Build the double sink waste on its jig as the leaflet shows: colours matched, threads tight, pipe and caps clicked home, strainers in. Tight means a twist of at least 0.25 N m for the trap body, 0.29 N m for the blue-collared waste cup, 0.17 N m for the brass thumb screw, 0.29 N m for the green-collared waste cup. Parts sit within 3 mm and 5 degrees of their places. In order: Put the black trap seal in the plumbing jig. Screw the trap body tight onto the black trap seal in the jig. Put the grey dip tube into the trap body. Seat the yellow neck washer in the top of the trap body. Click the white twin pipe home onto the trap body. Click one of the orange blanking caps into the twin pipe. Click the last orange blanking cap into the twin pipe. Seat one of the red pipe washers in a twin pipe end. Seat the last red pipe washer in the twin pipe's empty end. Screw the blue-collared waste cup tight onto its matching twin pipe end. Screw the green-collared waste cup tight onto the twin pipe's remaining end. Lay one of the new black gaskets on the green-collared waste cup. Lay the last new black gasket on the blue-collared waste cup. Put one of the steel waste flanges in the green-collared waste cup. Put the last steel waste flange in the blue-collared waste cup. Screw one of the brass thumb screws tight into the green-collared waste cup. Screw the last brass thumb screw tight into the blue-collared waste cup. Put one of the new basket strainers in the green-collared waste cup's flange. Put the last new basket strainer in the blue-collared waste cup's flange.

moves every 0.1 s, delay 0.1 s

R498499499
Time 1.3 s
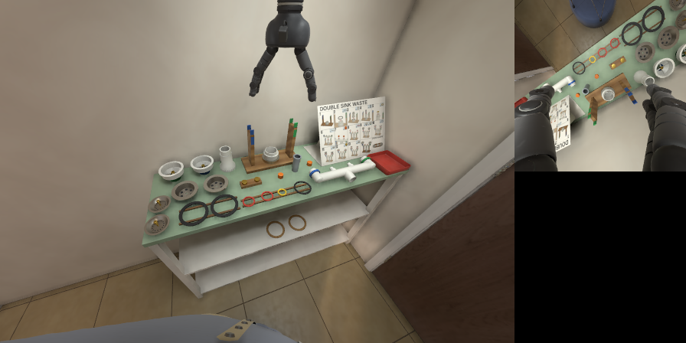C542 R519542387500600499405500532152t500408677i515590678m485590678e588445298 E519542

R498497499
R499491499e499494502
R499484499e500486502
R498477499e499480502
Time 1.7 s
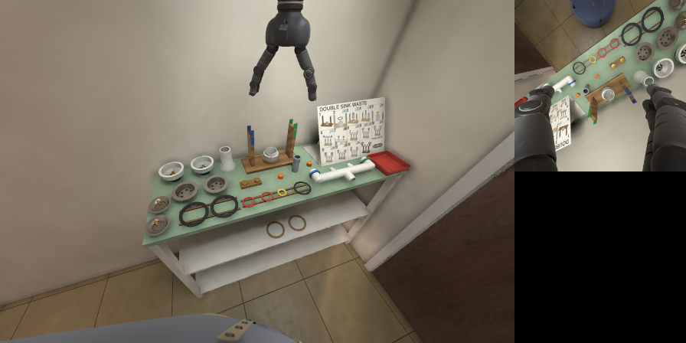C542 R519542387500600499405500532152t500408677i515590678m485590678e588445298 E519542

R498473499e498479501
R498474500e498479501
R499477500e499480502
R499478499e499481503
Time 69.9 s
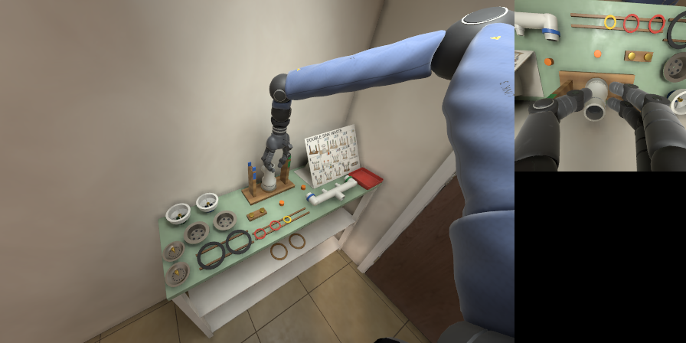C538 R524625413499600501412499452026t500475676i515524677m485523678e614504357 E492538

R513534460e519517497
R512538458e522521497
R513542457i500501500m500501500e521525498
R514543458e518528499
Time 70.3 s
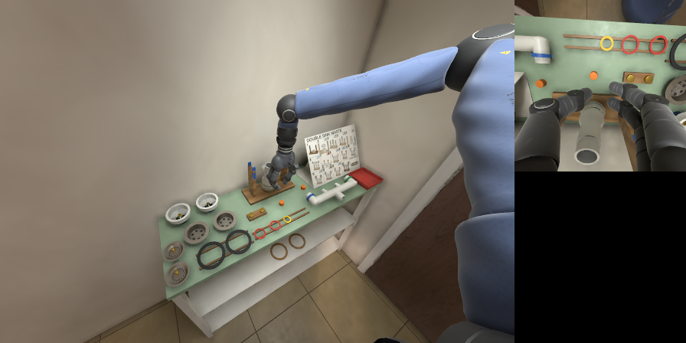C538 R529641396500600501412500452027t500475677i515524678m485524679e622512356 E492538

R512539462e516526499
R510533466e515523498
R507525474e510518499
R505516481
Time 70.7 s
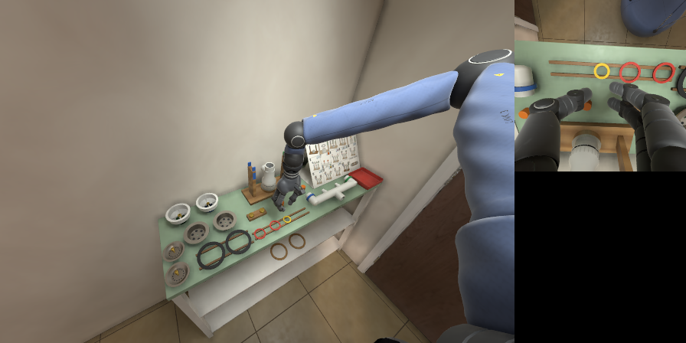C538 R535657380500600500412500452027t500474677i515525678m485524678e627521356 E492538

R502507490
hold
hold
R499498499
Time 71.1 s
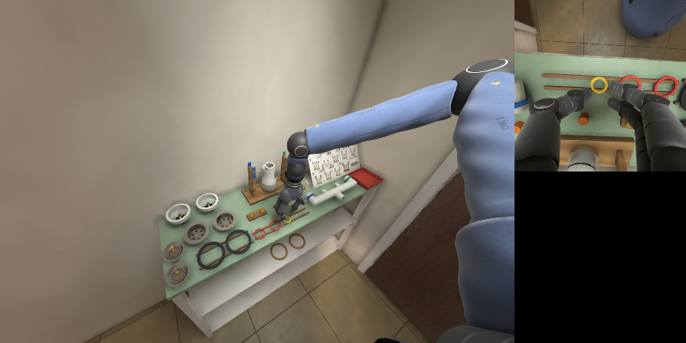C538 R536661377499600500412500452027t500474677i515525678m485524678e628523356 E492538

hold
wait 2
R500511500500501499500e501514503
R500522500e504532505
R500524499e505532504
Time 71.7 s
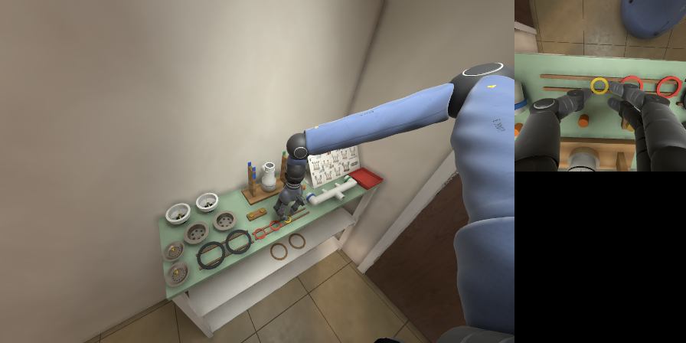C538 R536665378500600500412500453027t500474677i515525678m485524678e629528357 E492538

R500517499
R499508499
hold
hold
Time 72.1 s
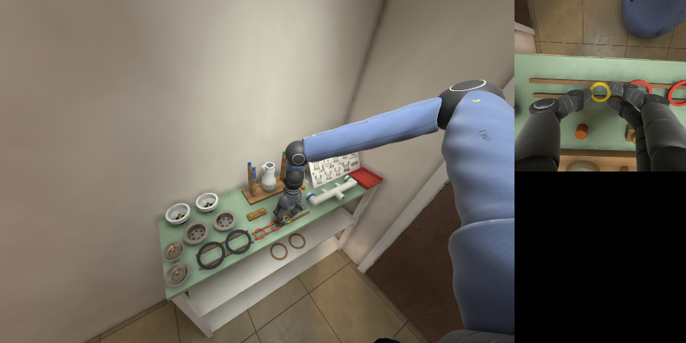C538 R536670377500600500412500453027t500474677i515525678m485524678e628533358 E492538

hold
R500499499
hold
hold
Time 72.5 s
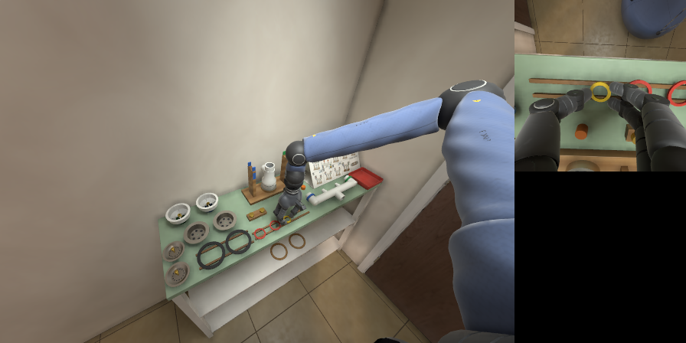C538 R536670377500600500412500453028t500474677i515525678m485524678e629533358 E492538

Rt500505500i500496500m500495500
Ri500495500
Rt500506500i500495500m500494500
Rt500506500i500501500m500499500
Rt500506499
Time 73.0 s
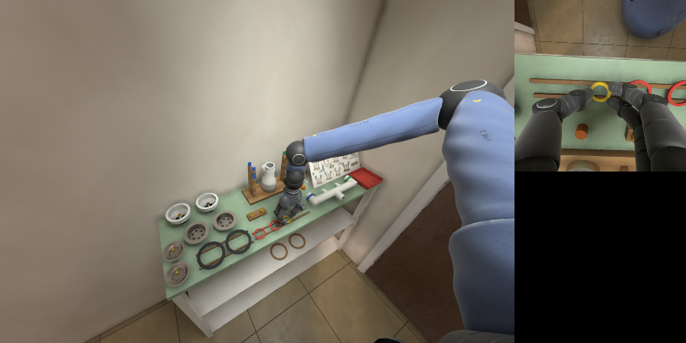C538 R536670377500600500412500453021t500478677i515523679m485521679e629533358 E492538

Rt500507499i500501499m500500499
Rt500507499
hold
Rt500506500
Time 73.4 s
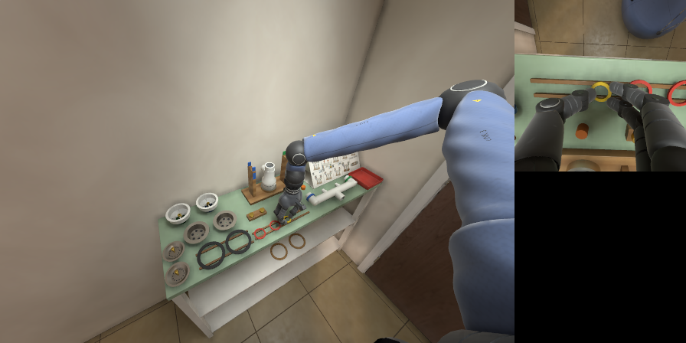C538 R536670378500600500412500453018t500483677i515525678m485523678e629533358 E492538

Rt500506500
Rt500501499m500499500
Rt500501499i500499500m500498500
hold
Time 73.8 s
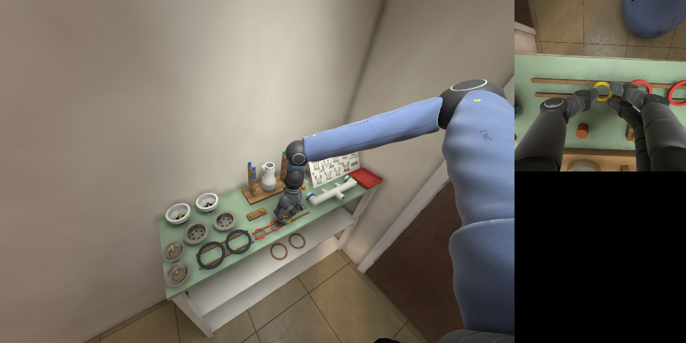C538 R537670378501600500412501453015t500486677i515524678m485522678e628533358 E492538

Rm500498499
Rt500502499
hold
hold
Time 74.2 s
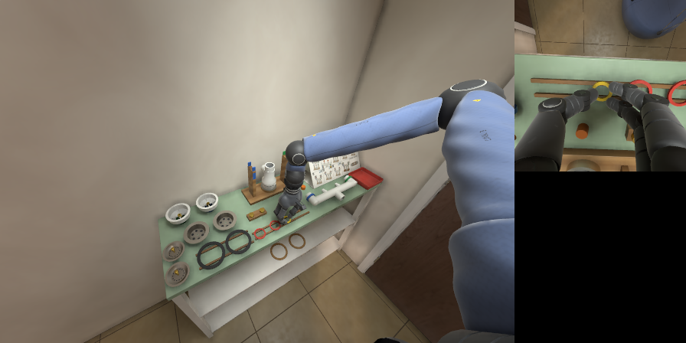C538 R536670378501600500412501453015t500485676i515524678m485522678e629533358 E492538

Rt500501500
R498499499500499501500t500496500m500500499
Rt500492500m500501500
Rt500491500m500502500
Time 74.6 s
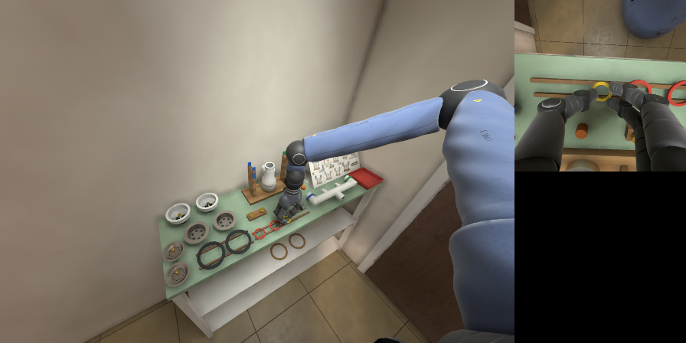C538 R536670377500600500412500452017t500482676i515523678m485521677e629533358 E492538

Rt500491500
Rt500493500
Rt500498500
hold
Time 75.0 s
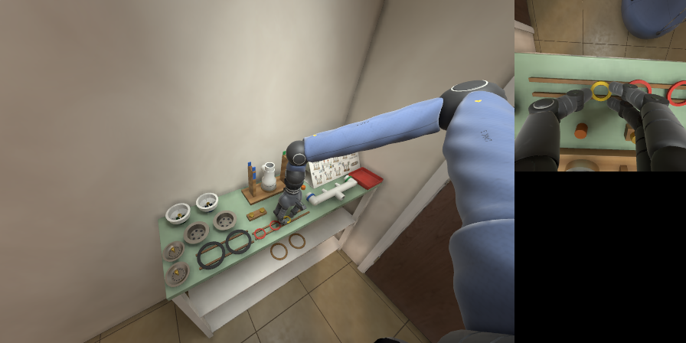C538 R536670377500600500412500452027t500474676i515523678m485523678e629533357 E492538

hold
Rt500504500i500496500m500496500
Rt500504500
Rt500504500i500496500m500496500
Rt500504500i500496500m500496500
Rt500504500i500501500m500496500
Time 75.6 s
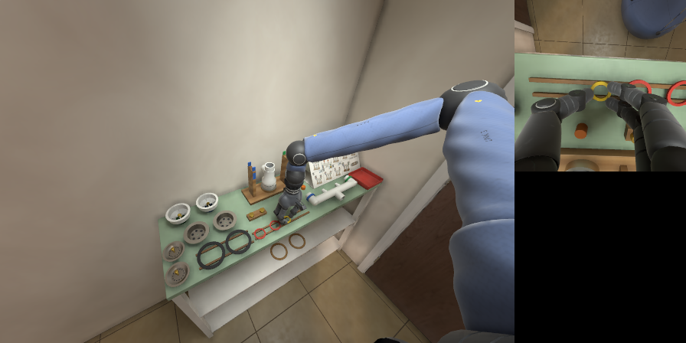C538 R536670377500600500412500452019t500478676i515520678m485519678e629533357 E492538

Rt500505500i500501500m500501500
Rt500505500m500501500
Rt500505500
Rt500505500
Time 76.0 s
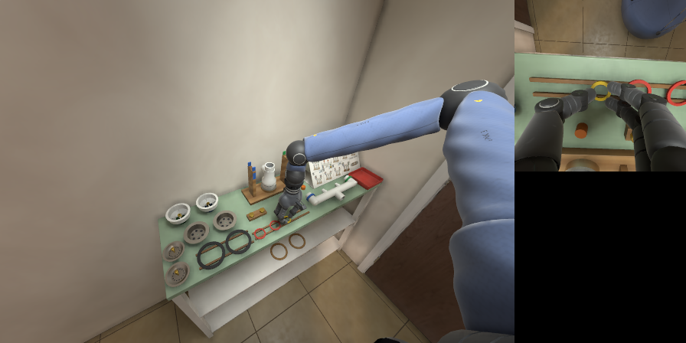C538 R536670378500600500412500452015t500483677i515521678m485520678e629533357 E492538

Rt500505500
Rt500502499i500498499m500498499
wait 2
Rt500501499
hold
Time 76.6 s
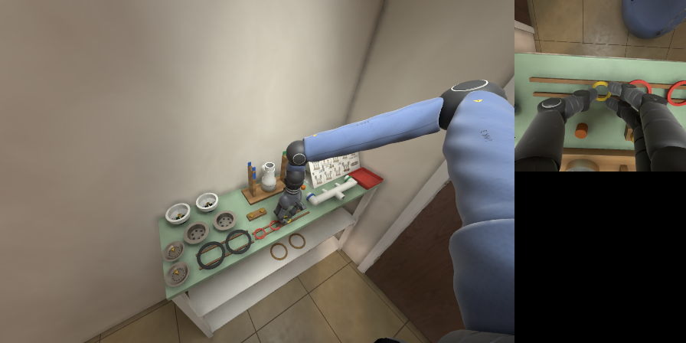C538 R536670377500600500412500452013t500485676i515521678m485519678e629533357 E492538

hold
R500489498
R499479499
R497473503i500499500
R495470507e499483497
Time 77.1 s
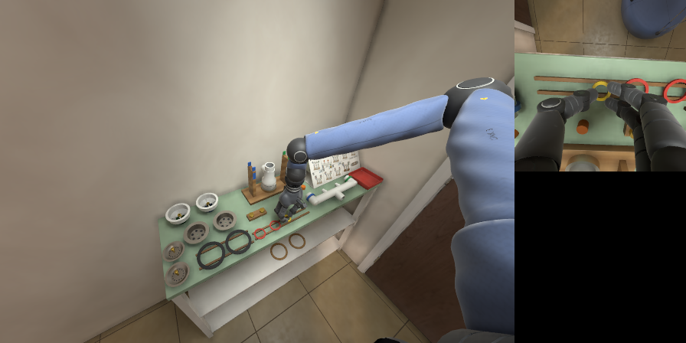C538 R536665378499600500412500452012t500485676i515520678m485519678e630529356 E492538

R492463517e495478498
R489458524e490478500
R487456530e487476501
R486456535
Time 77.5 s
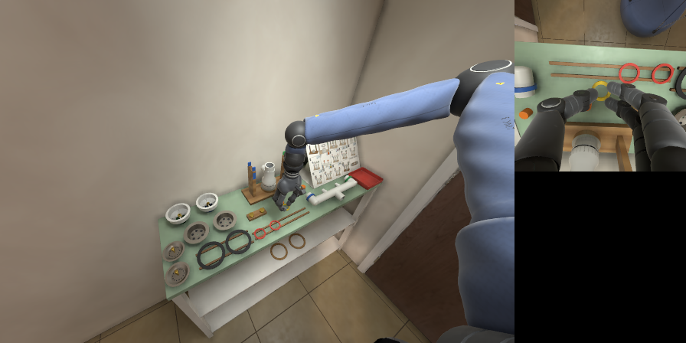C538 R533649386499600500412500452012t500485676i515520678m485519678e627519356 E492538

R484458539
R484461540
R482465542
R482469543500500499500e469485510
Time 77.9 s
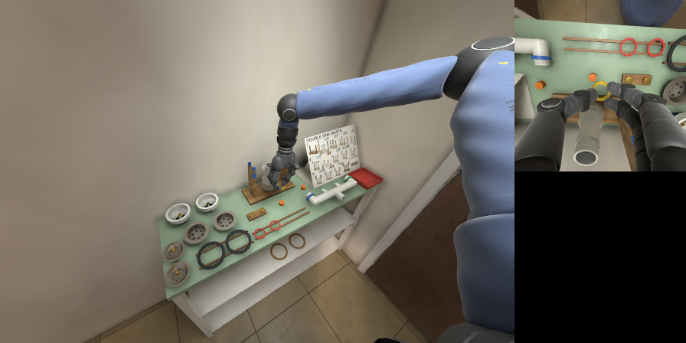C538 R526632404499600500412499452012t500485676i515520678m485519677e617511358 E492538

R482474543e467487511
R482479542e466492512
R483484543e465497513
R483489542e465500513
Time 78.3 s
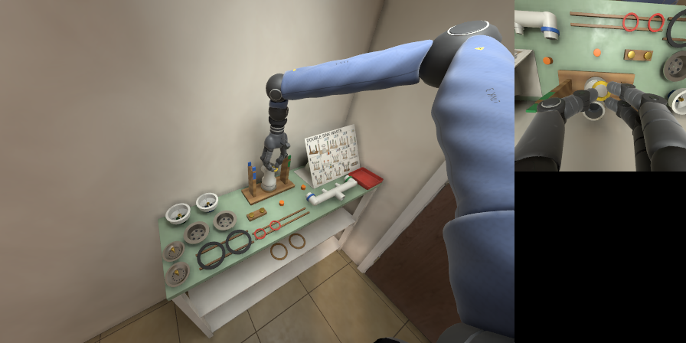C538 R519622423500600499412499452012t500485676i515520678m485519677e602506363 E492538

R486493534e471501510
R489496523e479504508
R495498511e489505505
hold
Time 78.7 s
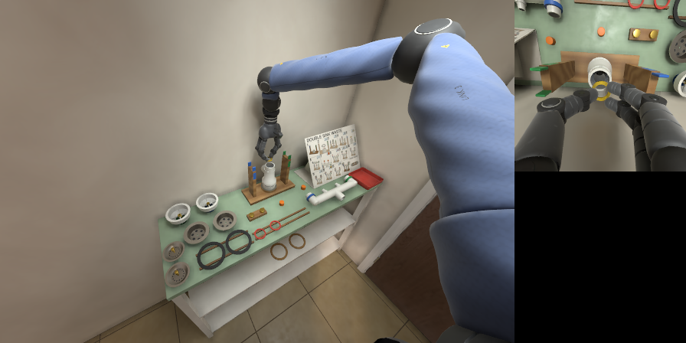C538 R514620436500600499412499452012t500485676i515520678m485519677e593506366 E492538

hold
hold
R498499499
hold
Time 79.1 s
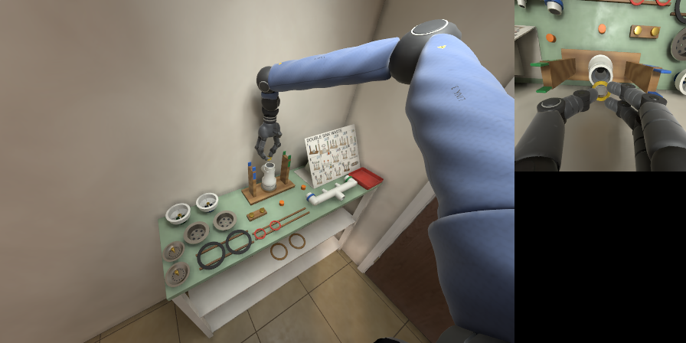C538 R514620437500600500412500452012t500485676i515520678m485519677e593506366 E492538

hold
hold
R502502494
R505507490
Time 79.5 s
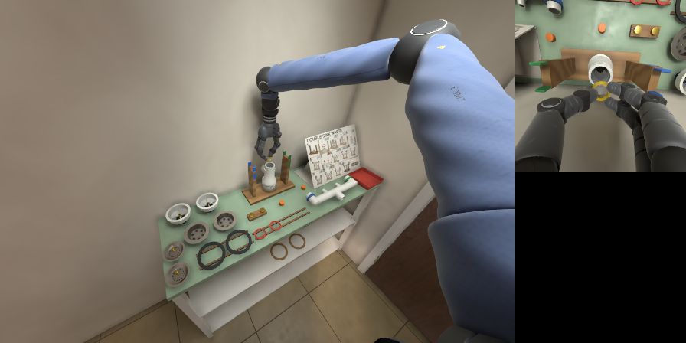C538 R514620436500600500412500452012t500485676i515520678m485519677e594506366 E492538

R505510490
R504510492
R502510494
R500510496
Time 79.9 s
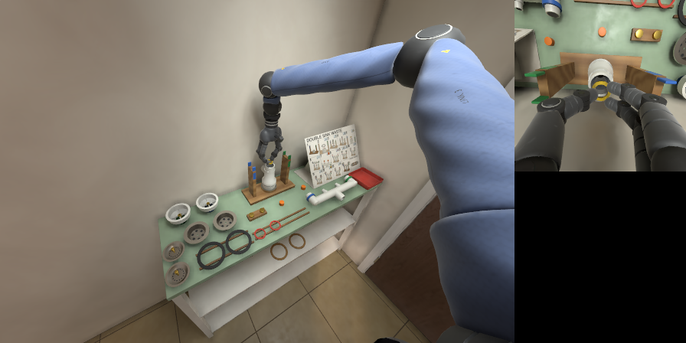C538 R516625433500600500412500452012t500485676i515520678m485519677e597509366 E492538

R499506497
hold
hold
hold
hold
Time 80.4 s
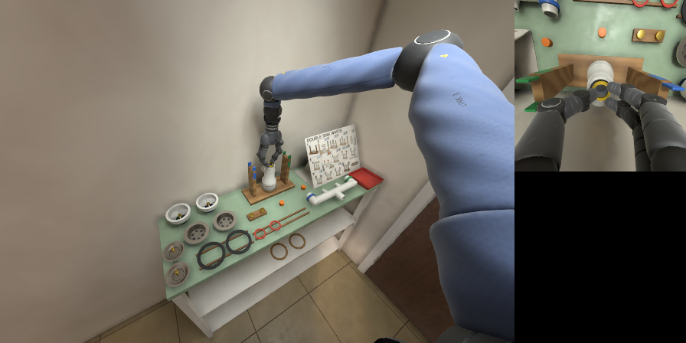C538 R516627432500600500412500452012t500485676i515520678m485519677e597510366 E492538

Rt500499500m500500501
Rt500494500i500503500m500504500
Rt500488500i500506500m500507500
Rt500488500i500507500m500508500
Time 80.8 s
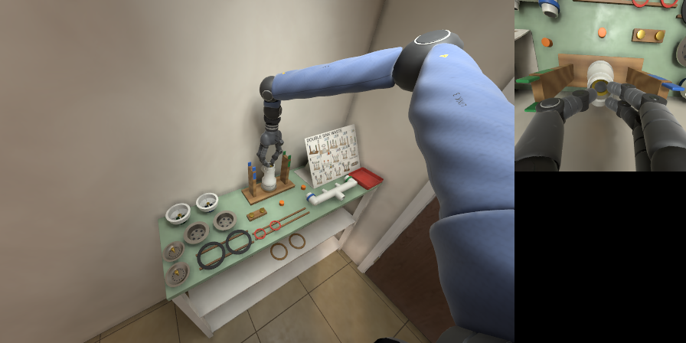C538 R516627432500600500412500452020t500480676i515522678m485522678e597510366 E492538

hold
hold
hold
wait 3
R501487498t500491500i500509500m500509500
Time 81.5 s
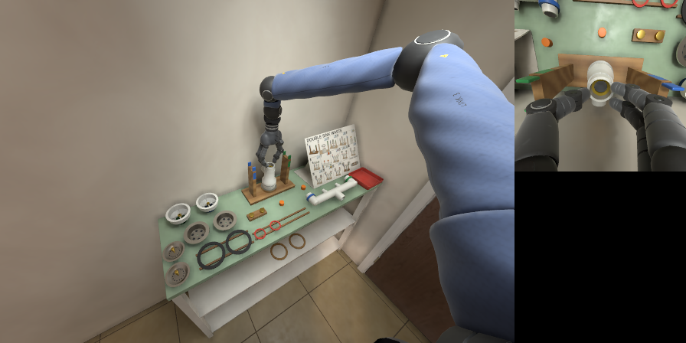C538 R516627432500600500412500452033t500472676i515527678m485527678e597510366 E492538

R503475497500498500500t500482500i500518500m500518500
R511469492500495500500t500478500i500522500m500522500e511483490
R521471488501492500500e520483486
R528477486501489500500t500492500e526487484
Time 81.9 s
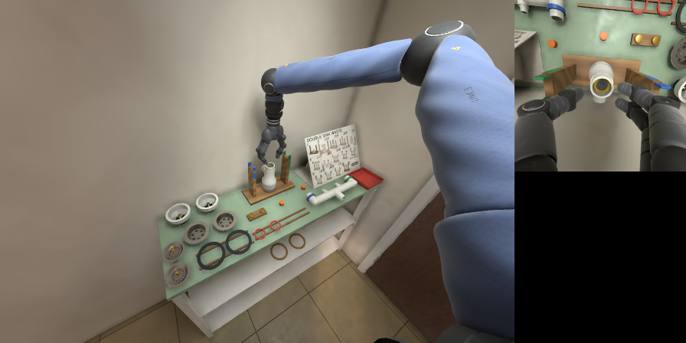C538 R520618430500600500415500448069t500453676i515545678m485545678e603503361 E492538

R532486486500487500500e528493485
R535494487500485500500e530497485
R538501488500482500500e532500484
R541509489500478500500e533504484
